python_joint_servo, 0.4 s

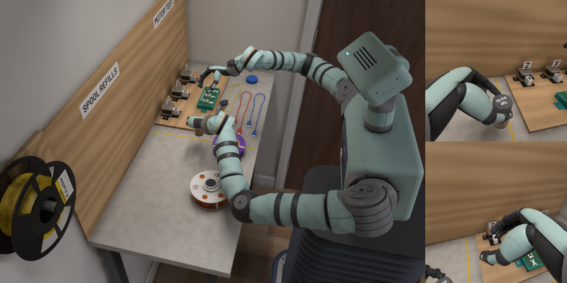R joints 47 70 -20 113 70 -79 124, 594 -285 1052, 45 55 -71, 77 -64 0, 34, tips 12 15 105, 18 62 105, 4 63 105. L joints 75 11 -51 77 44 -67 118, 594 -178 970, 10 -72 -68, -99 -14 0, 18, tips 13 -16 104, 12 -56 105, 6 -37 57. Torso joints 219. Base. Camera 315 813 1839, 16 -71 -68, -98 -22 0
right.servo_j([0.815, 1.223, -0.352, 1.975, 1.227, -1.384, 2.161])
right.gripper.move(0.034)
right.move_thumb(0.012, 0.015, 0.105)
right.move_index(0.018, 0.062, 0.105)
right.move_middle(0.004, 0.063, 0.105)
left.servo_j([1.307, 0.185, -0.886, 1.340, 0.769, -1.174, 2.064])
left.gripper.move(0.018)
left.move_thumb(0.013, -0.016, 0.104)
left.move_index(0.012, -0.056, 0.105)
left.move_middle(0.006, -0.037, 0.057)
torso.move(0.219)
base.move(0.000, 0.000, 0.000)

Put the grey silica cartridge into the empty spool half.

right.servo_j([0.815, 1.225, -0.351, 1.976, 1.229, -1.386, 2.162])
right.gripper.move(0.035)
right.move_thumb(0.012, 0.015, 0.104)
left.servo_j([1.209, 0.421, -0.820, 1.706, 0.928, -1.333, 2.092])
left.gripper.move(0.003)
left.move_thumb(0.014, -0.027, 0.103)
left.move_index(0.015, -0.046, 0.103)
left.move_middle(0.006, -0.037, 0.054)
